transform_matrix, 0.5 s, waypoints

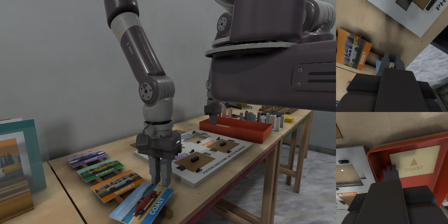R 431 -311 24, -1 0 -100, 9 -100 0, 1. L 244 219 45, -1 0 -100, -94 -33 1, 18. Base. Camera -60 475 300, 71 -67 -20, -69 -72 -3
right matrix: 0.996 0.089 -0.006 0.431 0.089 -0.996 0.002 -0.311 -0.006 -0.003 -1.000 0.024; gripper: 0.001
left matrix: 0.332 -0.943 -0.010 0.244 -0.943 -0.332 -0.002 0.219 -0.001 0.010 -1.000 0.045; gripper: 0.018
base: 0.000 0.000 0.000

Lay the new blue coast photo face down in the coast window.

right matrix: 0.996 0.089 -0.006 0.432 0.089 -0.996 0.002 -0.311 -0.006 -0.003 -1.000 0.026; gripper: 0.015
left matrix: 0.332 -0.943 0.003 0.245 -0.943 -0.332 -0.001 0.218 0.002 -0.002 -1.000 0.046; gripper: 0.011
